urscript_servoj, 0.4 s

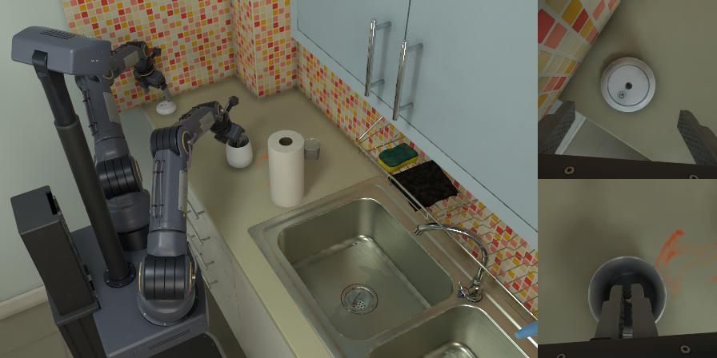R joints -66 80 -24 50 -3 39 31, 488 353 104, 47 27 -84, 50 -87 0, 7. L joints 79 45 35 50 -31 61 -24, 344 770 91, 22 13 -97, 50 -87 0, 102. Torso joints 575. Base. Camera -64 -1082 1339, 31 66 -68, 89 -45 -4
servoj([-1.1502, 1.3998, -0.4249, 0.8793, -0.0495, 0.6798, 0.5435]) # right
rq_move(238) # right
servoj([1.3806, 0.7810, 0.6137, 0.8787, -0.5323, 1.0611, -0.4145]) # left
rq_move(18) # left
set_torso([0.575])
set_base([0.000, 0.000, 0.0000])

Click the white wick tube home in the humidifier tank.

servoj([-1.1496, 1.3979, -0.4246, 0.8776, -0.0500, 0.6815, 0.5426]) # right
rq_move(255) # right
set_base([0.000, 0.000, 0.0002])
